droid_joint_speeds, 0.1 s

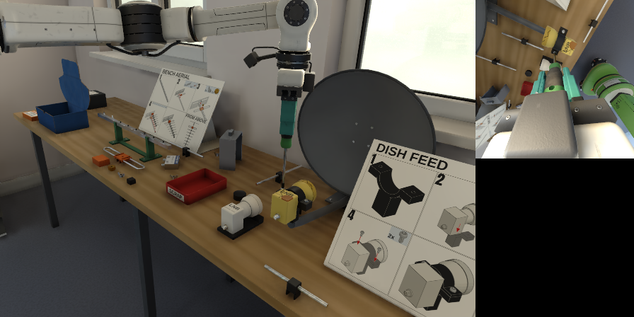R joints 14 87 78 50 -80 -98 2, 806 -427 297, 0 0 -100, -90 -43 0, 33. Torso joints 391. Base. Camera 169 -772 526, 74 55 -39, 61 -79 2

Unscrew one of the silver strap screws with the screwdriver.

[-0.01, -0.04, -0.07, 0.04, 0.08, -0.06, -2.19, 1.00, 0.006, 0.000, 0.000, 0.00]
